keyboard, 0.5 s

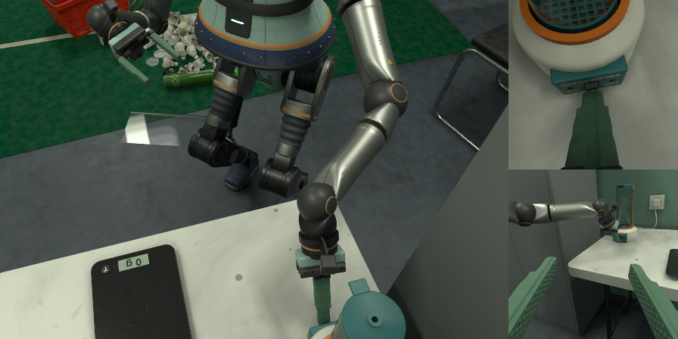R -207 619 763, 71 7 -70, -70 18 -69, 80. L 129 799 269, 9 79 -60, -99 0 -15, 0. Camera 824, 0 79 61, 100 0 0

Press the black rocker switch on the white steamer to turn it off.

L> a10 r27 w40 z43
